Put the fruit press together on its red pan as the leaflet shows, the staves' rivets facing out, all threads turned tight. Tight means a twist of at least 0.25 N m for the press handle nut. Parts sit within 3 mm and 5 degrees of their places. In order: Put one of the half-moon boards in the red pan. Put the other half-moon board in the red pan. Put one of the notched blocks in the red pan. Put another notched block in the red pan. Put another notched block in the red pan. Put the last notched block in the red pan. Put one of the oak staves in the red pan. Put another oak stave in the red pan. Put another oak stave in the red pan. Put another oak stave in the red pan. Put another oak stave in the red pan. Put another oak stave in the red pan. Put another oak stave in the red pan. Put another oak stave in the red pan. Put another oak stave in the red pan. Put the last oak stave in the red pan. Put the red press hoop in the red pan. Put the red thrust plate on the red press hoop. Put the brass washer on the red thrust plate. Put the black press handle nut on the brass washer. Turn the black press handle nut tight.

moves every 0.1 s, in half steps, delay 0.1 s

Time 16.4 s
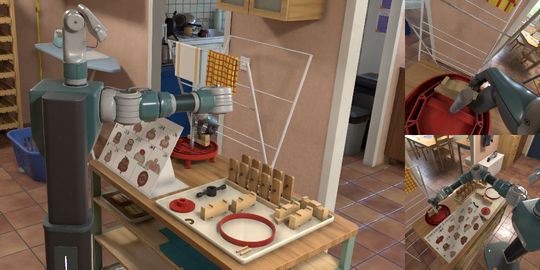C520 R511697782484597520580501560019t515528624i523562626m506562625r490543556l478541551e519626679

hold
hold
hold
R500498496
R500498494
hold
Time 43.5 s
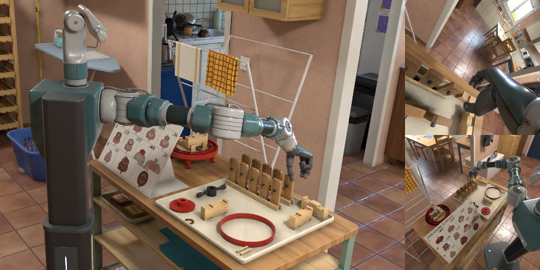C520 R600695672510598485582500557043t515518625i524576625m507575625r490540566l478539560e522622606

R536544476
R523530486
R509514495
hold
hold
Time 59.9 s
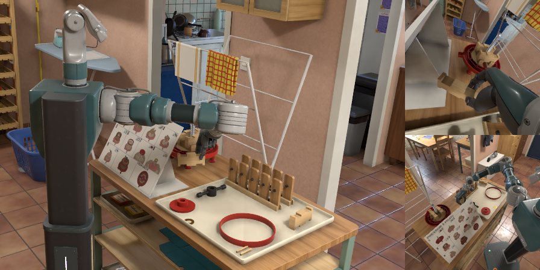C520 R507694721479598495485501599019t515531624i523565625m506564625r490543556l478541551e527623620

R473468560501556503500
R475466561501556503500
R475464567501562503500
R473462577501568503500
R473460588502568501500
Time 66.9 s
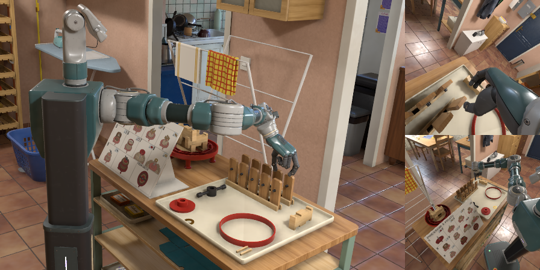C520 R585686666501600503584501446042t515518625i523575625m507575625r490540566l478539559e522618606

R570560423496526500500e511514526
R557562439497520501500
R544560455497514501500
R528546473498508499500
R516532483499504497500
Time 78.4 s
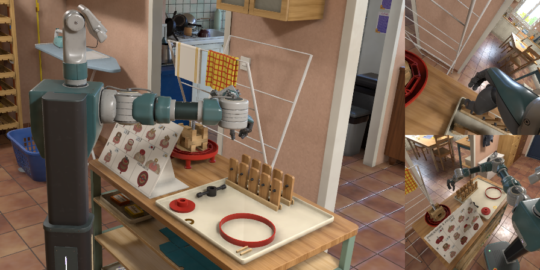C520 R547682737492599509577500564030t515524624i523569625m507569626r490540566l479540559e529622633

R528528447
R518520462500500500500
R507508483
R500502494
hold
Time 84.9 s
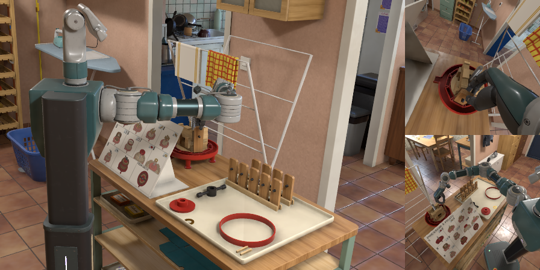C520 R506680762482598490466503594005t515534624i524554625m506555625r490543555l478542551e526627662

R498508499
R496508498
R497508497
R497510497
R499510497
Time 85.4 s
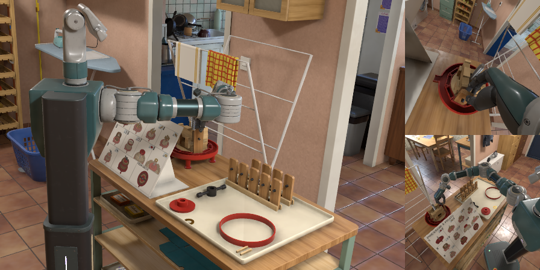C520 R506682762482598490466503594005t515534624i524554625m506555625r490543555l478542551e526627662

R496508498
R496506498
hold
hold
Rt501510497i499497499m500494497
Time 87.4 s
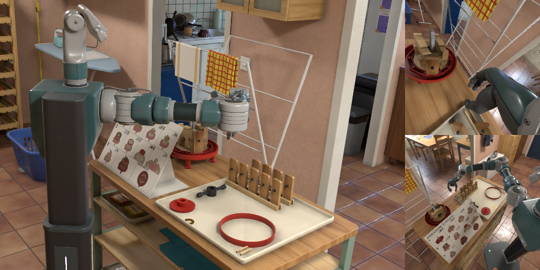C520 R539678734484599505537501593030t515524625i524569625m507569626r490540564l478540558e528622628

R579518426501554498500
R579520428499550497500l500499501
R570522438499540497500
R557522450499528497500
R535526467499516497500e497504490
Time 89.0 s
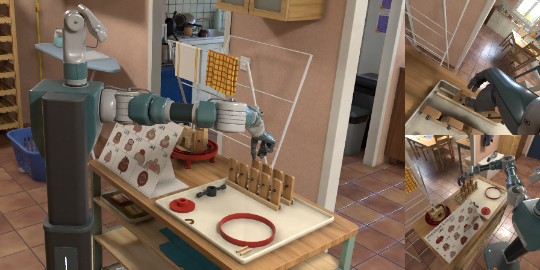C520 R564691714490599511576500565017t515530624i524564625m507562626r490540566l478539559e525620615

R498516499501500498500t499505500i500495500m500494500
R498510499t499505500i500495500m500494500
R496506498t499500500i500495500m500499499
Rt500500499i500495500
Rt500503499i500498500m499497499
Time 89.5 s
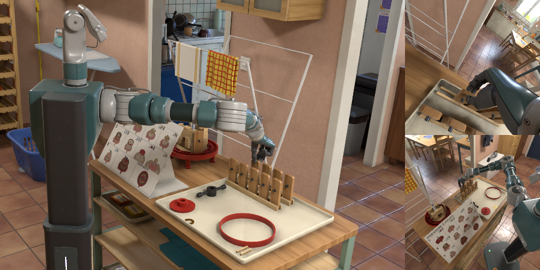C520 R564695714491599511576499565007t515534625i524556626m507556626r490540566l478539559e526620617

Rt501512497i499498499m499494499r500500499
Rt502519494i498495497m499492497r500500497l501500497
Rt502523492i498492496m499489495
Ri498491496r500500497
R498500499t502521493r500500497l501501497
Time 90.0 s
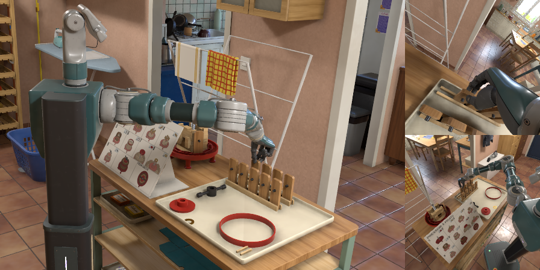C520 R564695714491599511576499565005t515535625i523555625m506556626r490540564l479539557e526620617

R498486499
R496468498r500500497l500500498
R494440500500502500500r500500497l500500498
R488416504500504500500
R467396512500512500500e497504490
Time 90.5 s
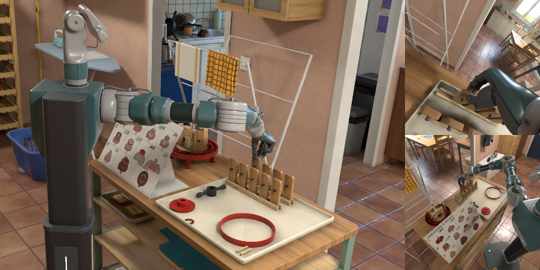C520 R564689714491599511576500565005t515535625i523555625m506555626r490540559l479540554e525619615

R443390524500518500500t501520492m500489494r500501498l500501499
R414406536500522500500
R391434546497526501500
R378460552497528501500r499501499l500501499
R372476556500528500500
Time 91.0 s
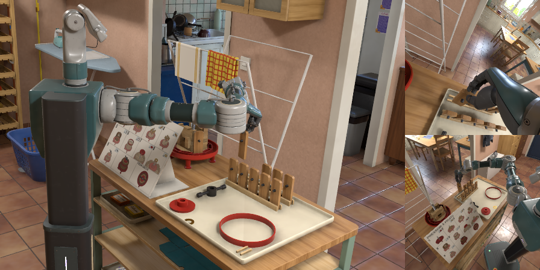C520 R548665721493599512586500551004t515535625i523555625m507555626r491541557l479541552e526619618

R370486555500530500500
R370490555500530500500i499492497r500502499
R370492555499530502500
R372496554499528502500
R389498546498524499500
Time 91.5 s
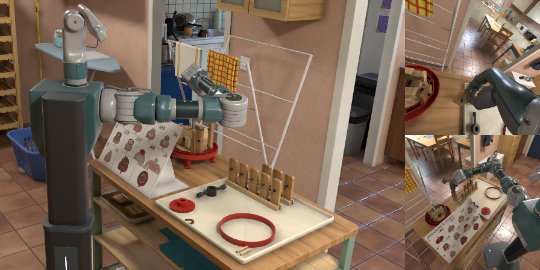C520 R515661735496599514597500526004t515535625i523555625m507555626r490543556l478542551e529624648

R410500537498518499500e473508603
R418502532500516500500e471490588
R412506542500516500500
R398516565499516502500
R406532589499512502500e427452611
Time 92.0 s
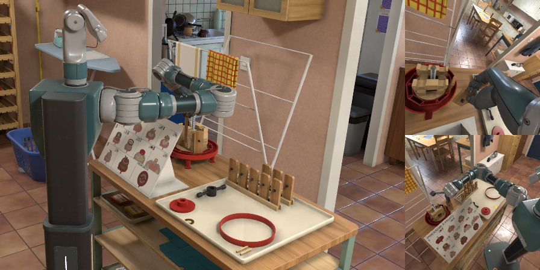C520 R489662747499599514600500508004t515535625i524555625m507555626r490543556l478542551e520625678

R428548604e424454597
R462552599e437480571
R489552586e451508551
R503542566e468516532
R507530546
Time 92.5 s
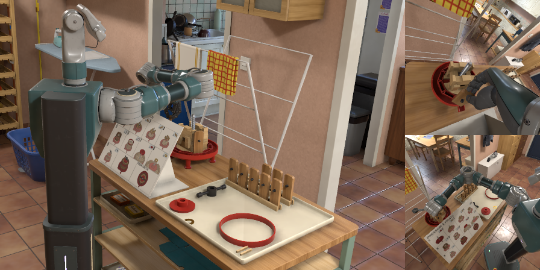C520 R474673772499599513600501503004t515535625i524555625m507555626r490543556l478542551e502618701

R504516523
R501506507
hold
hold
hold
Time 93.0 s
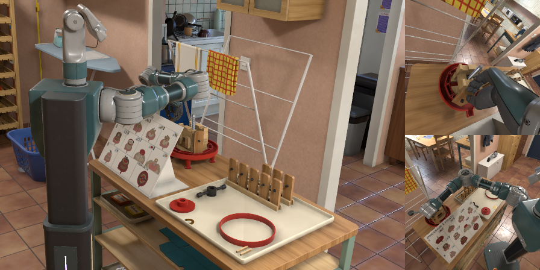C520 R475678779498599513600501503004t515535625i524555625m507555626r490543556l478542551e499620704

R497498497501500498500
R499498497
R502500496501498498500
R505502498502498496500
R506502496502496496500
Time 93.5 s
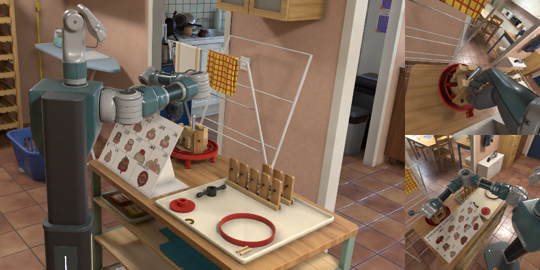C520 R475678778500599514600500504004t515535625i524555625m507555626r490543556l478542551e499620704

R506502496503496497500
R508500497503496497500
R505502498502498496500
R501504498
R499508497
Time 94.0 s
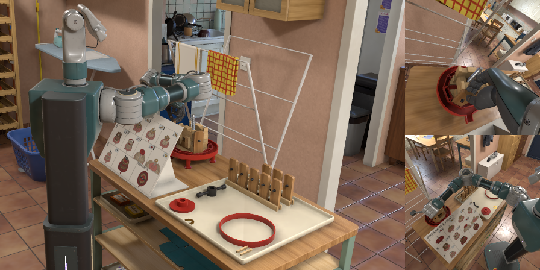C520 R478679778502599516600497506004t515535625i524555625m507555626r490543556l478542551e501620703

R499508497
R499510497
R499510497
R497510497
R496508498
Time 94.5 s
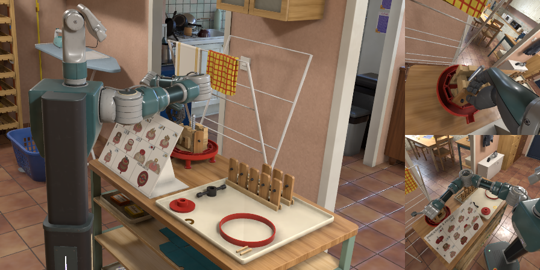C520 R478682778502599516600497506004t515535625i524555625m507555626r490543556l478542551e501621703

R496508498
R499508497
R499508497
hold
hold
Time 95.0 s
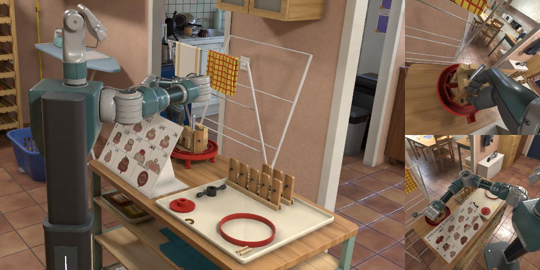C520 R478684778502599516600497506004t515535625i524555625m507555626r490543556l478542551e500623703

Rt500513496i499495498m499493497
R499498497t500503499i500499499m500498499
R499496497t500499500i500501500m500501500
R499492497t500499500i500501500m500501500
R497474497t500499500i500502500m500502500
R502456494500498500500t500498500i500503500m500503500e507480492
R525446476498496499500t500494499i500507500m500508499r500498502l500499501e530470469
R554448451496492498500t500490499i500512500m500512499r500499504l500499503
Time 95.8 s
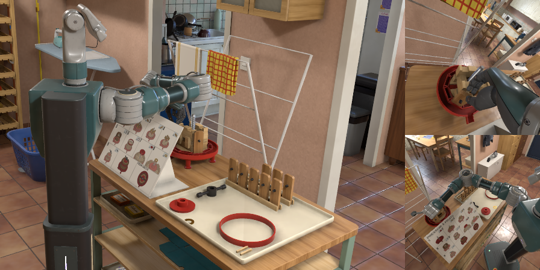C520 R478679778502599516600497507010t515533625i524558625m507558626r490543556l478542551e501620703

R582468430495486496500t500493500r500498507l500499503
R600494420493482495500m500505500l501499505
R604510415491480496500r500500504
R601514416491480496500r500500502l500500503
R598514417490478494500r500500502l500500502
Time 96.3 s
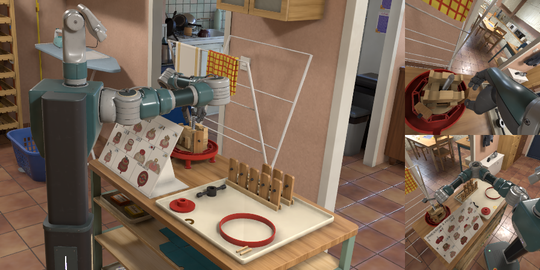C520 R500674761503599511598495520030t515524625i524569625m507569625r490541563l479540557e519619680

R599514415490478492500
R599514415490476492500r500500501
R601516416492476493500r500499501l501500501
R600514418492476493500
R599514415493478491500e499524379
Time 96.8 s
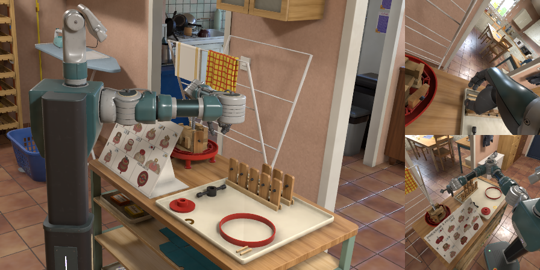C520 R528678739508600504591491541030t515524625i524569625m507569625r490541565l479540559e529624648

R599514415493478491500e491526384
R601516416493478491500e485524394
R600516418495480491500e480516406
R596516418495482491500e477514417
R586516427496486494500
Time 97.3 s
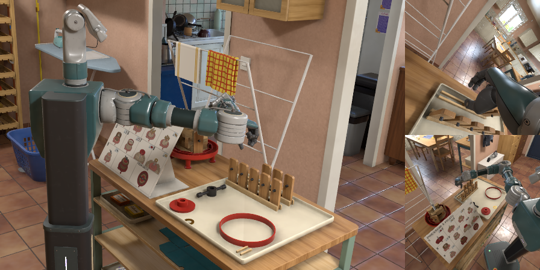C520 R555682717515599500580488559030t515524625i524569625m507569625r490540566l479540559e526630619

R569518442498490495500
R543524463
R518528483501498498500
R504520495
hold
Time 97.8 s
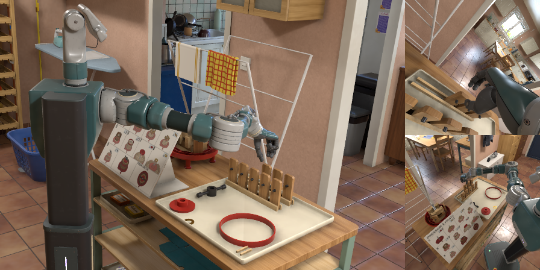C520 R571688704519598499575486565030t515524625i524569625m507569625r490540566l479540559e523631608

hold
hold
R497504501498498499500t500506500i500497501m500495500
R498512504
R500522504t500506500i500496500m500495500
R500526504t500505500i500494500m500495500
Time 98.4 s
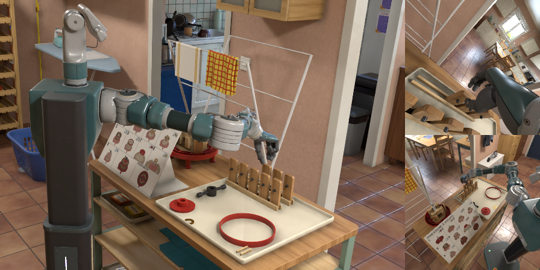C520 R572690704519598499574486566023t515528625i524567626m507566625r490540566l479540559e523631608

R497524501t500505500i500494500m500495500
R496516500t500505500i500494500m500495500
R496510498t500505500i500494500m500495500
R498504499t500505500i500494500m500495500
Rt500504498i499498499m500498499
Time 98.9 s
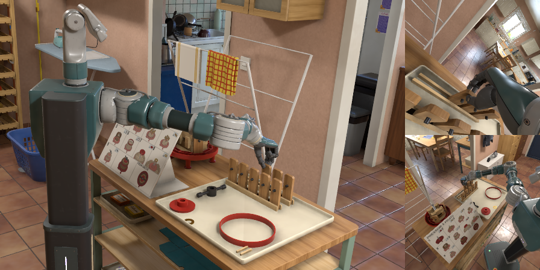C520 R572695705519598499574486566009t515535625i524560626m507559626r490540566l479540559e523631610

Rt501512495i499495497m499496497r500501498l500500499
Rt502519492i498493496m499493496r500500497l500500497
Rt502519493i498491497m499492496r500500497
Rr500500497l501500498
Rr500500497l501501498
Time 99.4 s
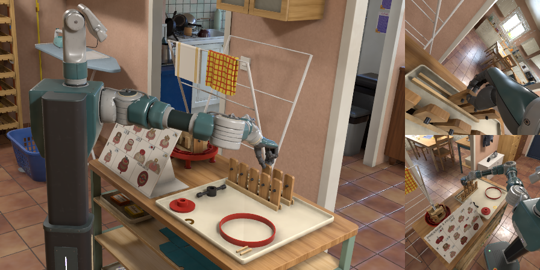C520 R572696705519598499574486566007t515537624i523559625m506558625r490540563l479540557e524631610

R498496499r500500497l500500498
R498484499r500500497l500500498
R496468500e499504497
R491450505498496499500r500501497l500501498e499502497
R482438517500488500500e500498500
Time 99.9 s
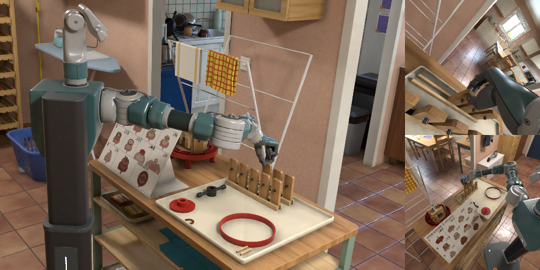C520 R572693705519598499574486566007t515536624i523558626m506558625r490540559l479540554e523631609

R465444540499470502500e504492510
R445458560497454501500r499501499l500501498e508492518
R436470573498444499500e511492531
R435478575499438502500e513492538
R437484571499434502500r500502499e513492542
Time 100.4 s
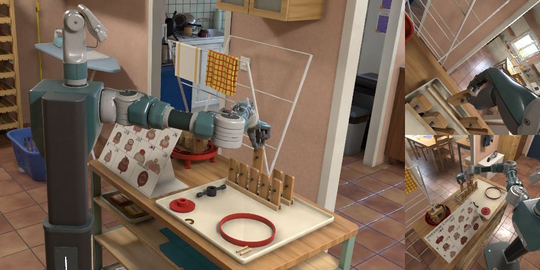C520 R562681716519598503551488585007t515536624i523559626m506558625r490542557l478542551e524629612

R440486568499432502500e514492546
R441486567500432500500e513496553
R441486565498430499500
R441486565498430499500
R439488566498430499500
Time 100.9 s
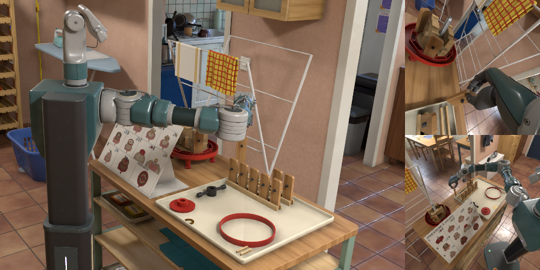C520 R546677735513599511492490599007t515536624i523559626m506558625r490543556l478542551e528628625

R438490568500432500500
R435490569500432500500
R434494568498436499500
R432498567498442499500
R435502560501452498500
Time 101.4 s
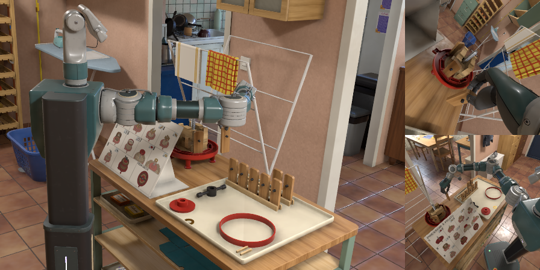C520 R530675754505599515436492577007t515536624i523559626m506558625r490543556l478542551e528624650

R444506548501464498500
R456506534500478500500e481494557
R469506522500490500500e487492538
R483502510
hold
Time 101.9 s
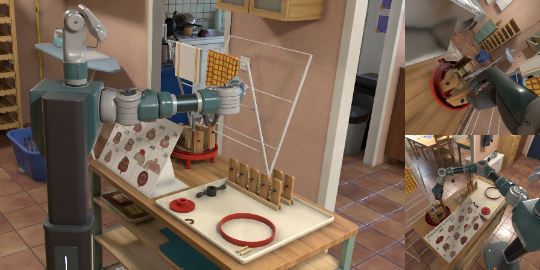C520 R517677766501599515417492555007t515536624i523559626m506558625r490543556l478542551e524622668

hold
R497498497
R496500498502500501500
R491504496507498505500
R488508493509496510500
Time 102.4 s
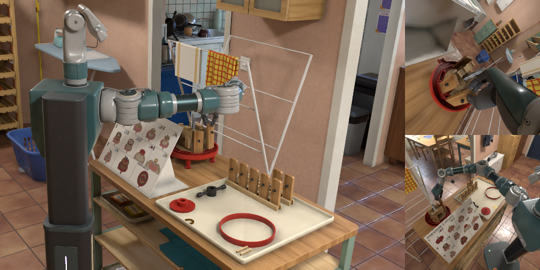C520 R516678767501599516417492555007t515536624i523559626m506558625r490543556l478542551e524622668

R490506492
R495502496t501517494
R496498498502500501500
hold
hold
